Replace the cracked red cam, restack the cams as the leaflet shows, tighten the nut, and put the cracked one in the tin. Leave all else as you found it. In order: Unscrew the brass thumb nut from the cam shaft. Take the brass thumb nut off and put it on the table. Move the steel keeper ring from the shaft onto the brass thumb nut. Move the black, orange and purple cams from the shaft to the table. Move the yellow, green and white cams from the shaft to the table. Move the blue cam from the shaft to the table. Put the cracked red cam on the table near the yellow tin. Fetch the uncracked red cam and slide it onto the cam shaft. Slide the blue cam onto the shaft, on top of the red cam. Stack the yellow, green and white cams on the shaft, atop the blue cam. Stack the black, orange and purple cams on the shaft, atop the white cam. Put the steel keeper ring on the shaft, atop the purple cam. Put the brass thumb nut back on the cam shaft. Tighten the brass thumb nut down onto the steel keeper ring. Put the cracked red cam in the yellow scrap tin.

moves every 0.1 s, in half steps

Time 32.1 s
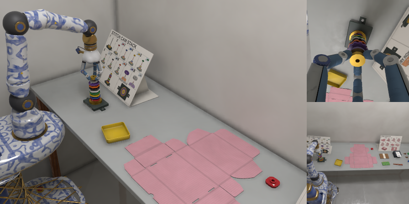C533 R428695610500600500586500552026t500478647i518510647m481510647e367612560

R500498500500396500500
R500498500500398500500
R500498500500398500500
R500498500500396500500
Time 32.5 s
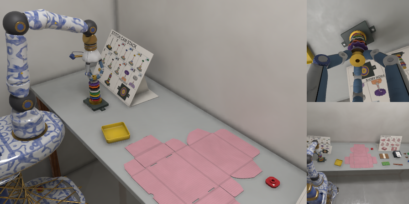C533 R428695610500600500523500597026t500478646i518510647m482510647e367612560

R500498500500396500500
R500498500499396502500
R500498500500396500500
R500498500500398500500
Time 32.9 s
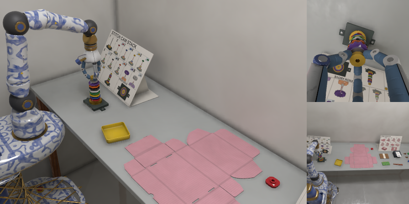C533 R428695610500600500446500584026t500478646i518510647m482510647e367612560

R500498500500396500500
R502498501500396500500
R500498500500396500500
R500500500500398500500
